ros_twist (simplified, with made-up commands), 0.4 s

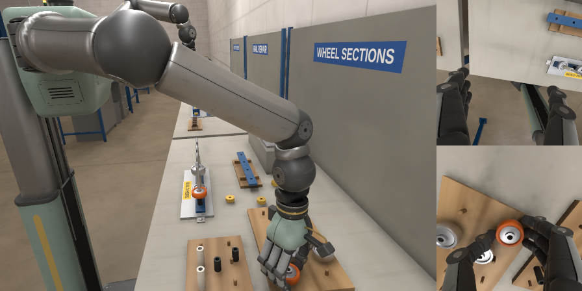R 536 -495 32, 0 0 -100, -91 -41 0, 45, tips 0 -31 145, 23 29 146, 0 32 147, -23 29 146. L 425 330 302, 1 0 -100, 0 -100 0, 126, tips 0 76 145, 23 -74 147, 0 -74 147, -23 -74 147. Base. Camera 332 -915 488, 15 93 -35, 98 -17 -5

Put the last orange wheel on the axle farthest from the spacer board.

right_twist: {linear: {x: 0.000, y: 0.000, z: 0.029}, angular: {x: 0.00, y: 0.00, z: 0.00}}
right_gripper: {position: 0.027}
right_thumb: {thumb_x: 0.000, thumb_y: 0.013, thumb_z: -0.004}
right_index: {index_x: 0.000, index_y: -0.012, index_z: -0.003}
right_middle: {middle_x: 0.000, middle_y: -0.010, middle_z: -0.002}
right_ring: {ring_x: 0.000, ring_y: -0.012, ring_z: -0.003}
left_twist: {linear: {x: 0.001, y: 0.000, z: 0.000}, angular: {x: 0.00, y: 0.00, z: 0.00}}
left_gripper: {position: 0.126}
left_thumb: {thumb_x: 0.000, thumb_y: 0.000, thumb_z: 0.000}
left_index: {index_x: 0.000, index_y: 0.000, index_z: 0.000}
left_middle: {middle_x: 0.000, middle_y: 0.000, middle_z: 0.000}
left_ring: {ring_x: 0.000, ring_y: 0.000, ring_z: 0.000}
cmd_vel: {linear: {x: 0.000, y: 0.000}, angular: {z: 0.000}}
